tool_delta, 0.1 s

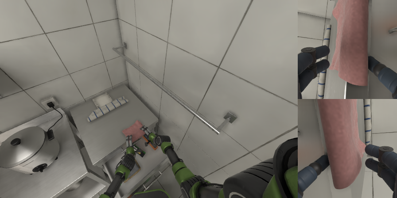R -47 920 470, -70 25 67, -15 -97 20, 51, tips 0 -34 145, 12 34 146, -12 34 146. L -141 920 397, -11 23 97, 16 97 -21, 51, tips 0 34 145, 12 -34 146, -12 -34 146. Base. Head -8 48. Camera 1195, 0 74 67, 100 0 0

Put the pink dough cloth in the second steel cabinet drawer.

R500504498500500500491t500503500i500496500m500496500 L501496498501500500492t500496500i500505500m500504500 E499500
